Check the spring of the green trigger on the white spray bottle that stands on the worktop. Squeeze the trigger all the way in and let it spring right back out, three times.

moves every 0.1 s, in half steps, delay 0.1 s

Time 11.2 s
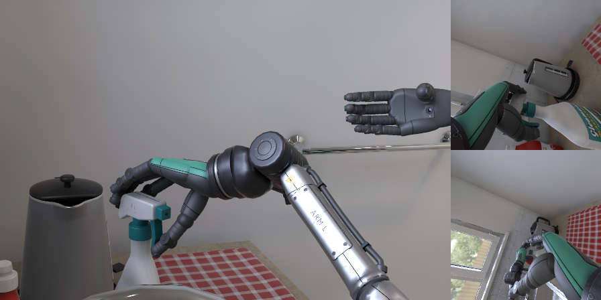C514 R564529471432486428427527563096t515488623i521606624m504606625r487607622l472604602e653588538 L478574439438579494555538426072t517489625i521401626m504403625r488405622l472404606e562577357

Lt499469493i500523500m500516498r500507500l500504502
Lt498468493m500516499l500505502
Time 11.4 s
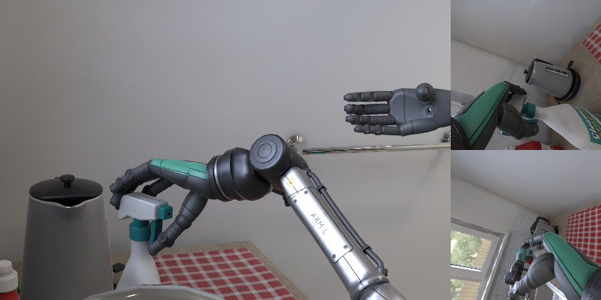C514 R564529471432486428427527563096t515488623i521606624m504606625r487607622l472604602e653588538 L478574439438578494555538426070t517489625i521403626m504405625r487407622l472404606e562577357

Li500519500m500514499r501505500
Lt499465493i500516501r501505500
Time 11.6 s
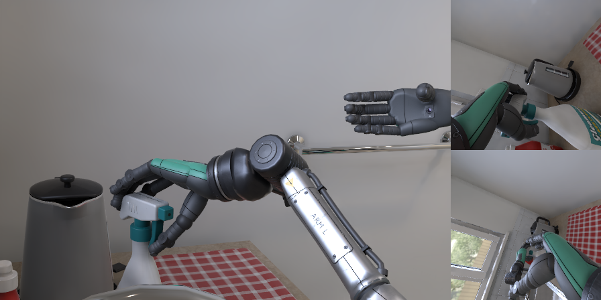C514 R564529471432486428427527563096t515488623i521606624m504606625r487607622l472604602e653588538 L478574439438578494555538426069t517491625i521406626m504407625r487410622l472407608e562577357

hold
L503496500
L501494501
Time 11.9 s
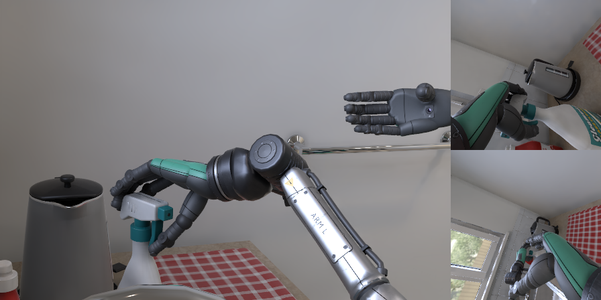C514 R564529471432486428427527563096t515488623i521606624m504606625r487607622l472604602e653588538 L478574439438578494555538426069t516491625i521406626m504407625r488411622l472409608e562577357

hold
hold
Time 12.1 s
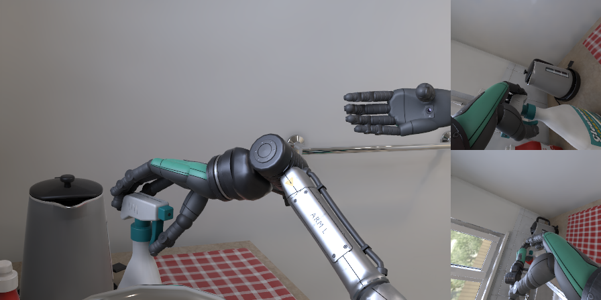C514 R564529471432486428427527563096t515488623i521606624m504606625r487607622l472604602e653588538 L478574439438579494555538426069t516491625i521406626m504407625r488411622l472409608e562577358

Lt498464493m500512500r500505500
hold
L503494500t499482498i500508501m500506500r500502500
L504494498499500499500t501500500i500501500m500501500r500499500
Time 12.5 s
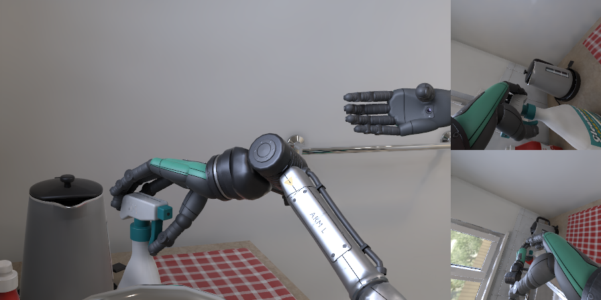C514 R564529471432486428427527563096t515488623i521606624m504606625r487607622l472604602e653588538 L478574439438579494555538426070t516491625i521406626m505407625r487411622l472409608e562577358

L504494498497500497500t500501500i500499500m500499500l500499500
L504494498496500499500t499500500i500498500m500498500r501497500l500498500
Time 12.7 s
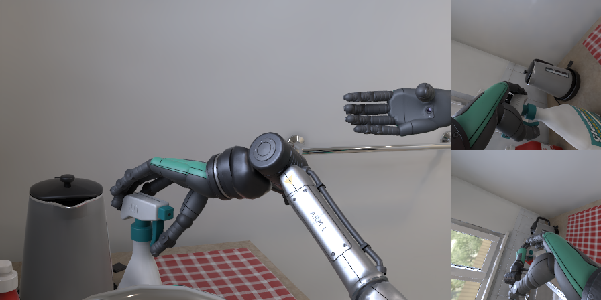C514 R564529471432486428427527563096t515488623i521606624m504606625r487607622l472604602e653588538 L478573439439579493556537426080t517499624i522404626m505405625r487410622l472408608e562577358

Li500499501m500499500r501497500l500497499
L501498499499500499500t500494501i499499501m500499500r500497500
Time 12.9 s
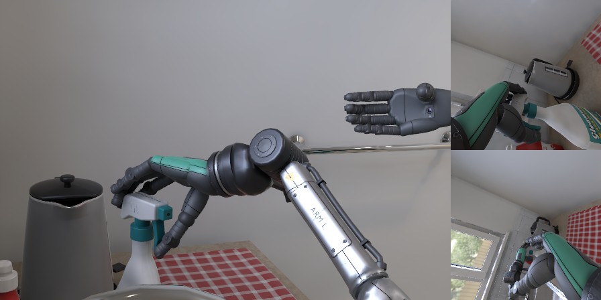C514 R564529471432486428427527563096t515488623i521606624m504606625r487607622l472604602e653588538 L478573439439579493556536425084t516502624i522402625m505403625r488408622l472407608e562576358

Lt500502500i499495499m499494500r500491500l500493497
Lt499508500i498495498m499489500r500485499l500490495
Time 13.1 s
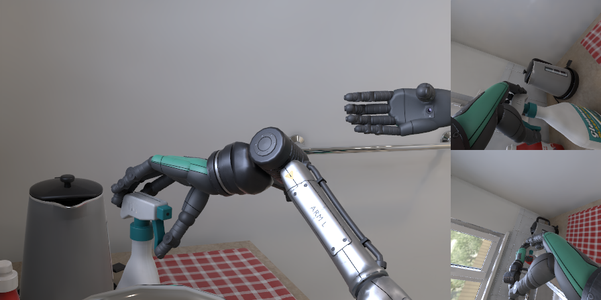C514 R564529471432486428427527563096t515488623i521606624m504606625r487607622l472604602e653588538 L478573439440580492556535425088t516503624i522398625m505400625r487404622l472405607e562576358

L500500500t499512498i498495498m499491500r500489499l500490495
Li499496499m500497500r500494500
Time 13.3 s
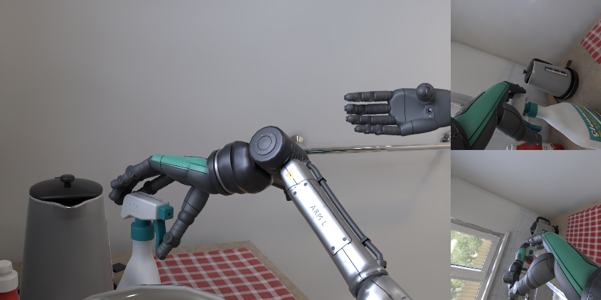C514 R564529471432486428427527563096t515488623i521606624m504606625r487607622l472604602e653588538 L478573439440579492556535425096t515510624i521395624m504392625r487394621l473399604e562576358

Lt500503499i500499500m500501500r500499500
Lt500499500i501501501
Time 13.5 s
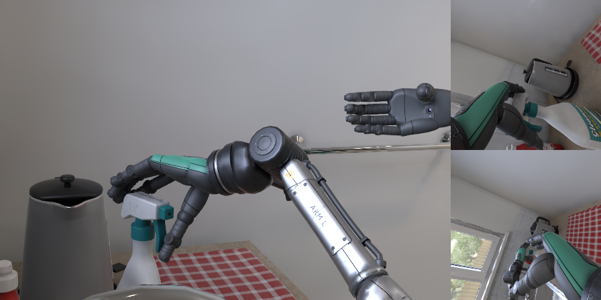C514 R564529471432486428427527563096t515488623i521606624m504606625r487607622l472604602e653588538 L478573439440579492556535425096t515514623i520393624m504393625r487393621l472396602e562576358

hold
L500502500
hold
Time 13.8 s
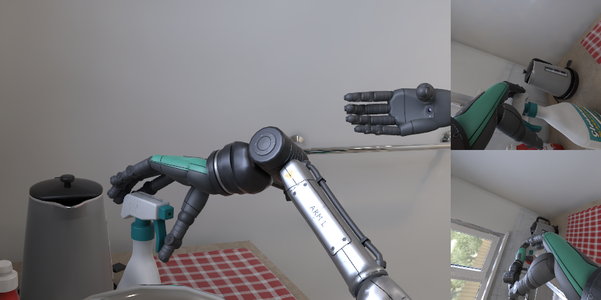C514 R564529471432486428427527563096t515488623i521606624m504606625r487607622l472604602e653588538 L478573439440580492556535425096t515512623i521394624m504393625r487393621l472395602e562576358

L500502500
hold
